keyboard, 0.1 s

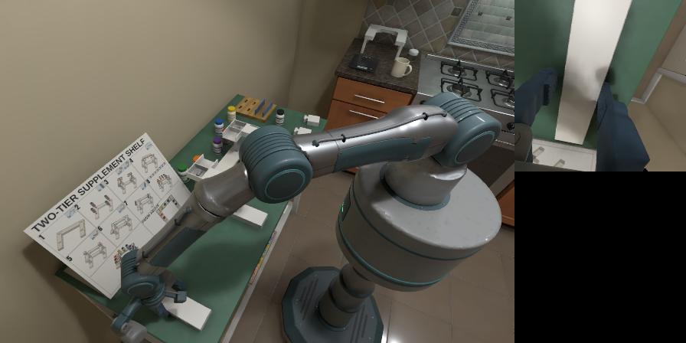R -229 827 246, 0 100 0, -42 0 -91, 65. Base. Camera 844, 3 72 69, 100 -4 0

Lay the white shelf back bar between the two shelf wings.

> w1 x40
